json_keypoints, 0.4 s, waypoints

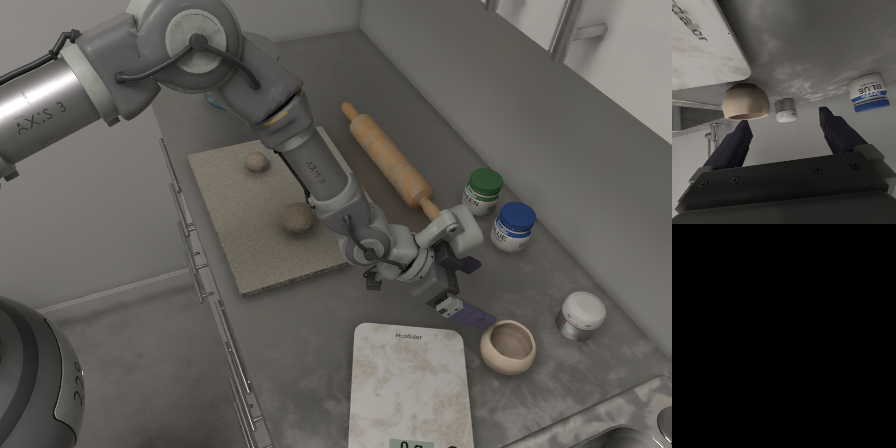R 729 -68 84, 76 -30 -57, 37 93 0, 94. Camera 297 -442 756, 31 62 -72, 92 -40 5
{"arm": {"points": [637.6, -31.3, 152.7, 708.0, -120.8, 84.2, 750.5, -15.0, 84.5]}}

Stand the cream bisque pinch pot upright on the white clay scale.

{"arm": {"points": [634.9, -84.0, 150.3, 700.1, -171.3, 74.3, 742.6, -65.5, 74.7]}}
